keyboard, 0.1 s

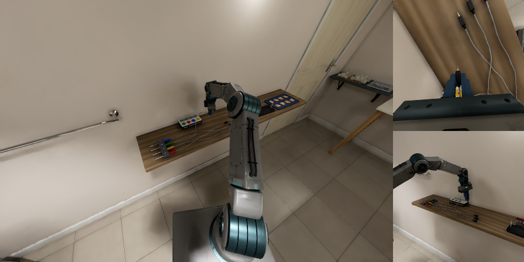R 101 579 780, 4 98 21, 8 20 -98, 11. Base. Camera 686, 0 70 71, 100 0 0

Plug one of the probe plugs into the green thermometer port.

> a22 r3 s6 e3 j6 x11
